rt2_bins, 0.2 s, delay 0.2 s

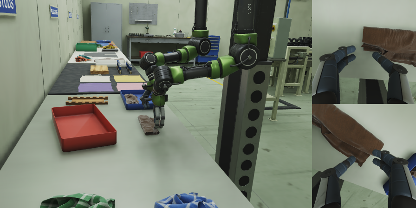R 356 -66 896, 13 -2 -99, 61 -79 10, 40, tips 0 -29 145, 12 28 147, -12 28 147. L 363 115 878, 0 0 -100, -1 -100 0, 40, tips 0 29 146, 12 -28 147, -12 -28 147. Base. Camera 637 1257 1316, -22 -93 -29, -98 21 4

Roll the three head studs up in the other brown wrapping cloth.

0 128 128 128 128 126 129 173 128 128 128 128 128 128 128 128 128 129 128 128 128 128 128 175 128 128 128 128 128 128 128 128 128 128 128 128
